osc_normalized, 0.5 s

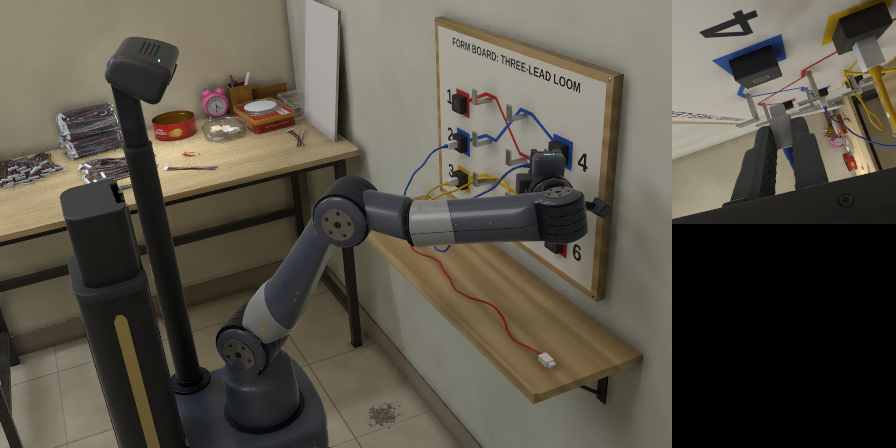R 563 -185 307, 44 90 -8, -7 -5 -100, 15. Base. Camera -173 -1193 844, 30 84 -45, 92 -38 -9

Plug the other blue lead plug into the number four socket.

[0.053, 0.037, 0.022, 0.075, -0.075, 0.082, 1.00, 0.000, 0.000, 0.000]
